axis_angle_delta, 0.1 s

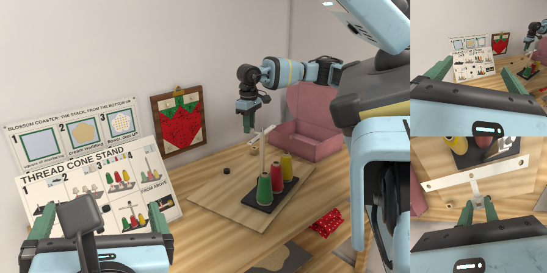R 483 -338 222, 0 0 -100, 21 98 0, 26. L 405 425 418, 72 -70 -7, -68 -68 -27, 110. Base. Camera 155 604 633, 45 -80 -40, -89 -46 -8

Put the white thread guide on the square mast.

right position: -1.1 1.0 5.1; rotation: -0.13 0.99 -0.04 0.3; gripper: 0.0
left position: 0.0 0.0 0.0
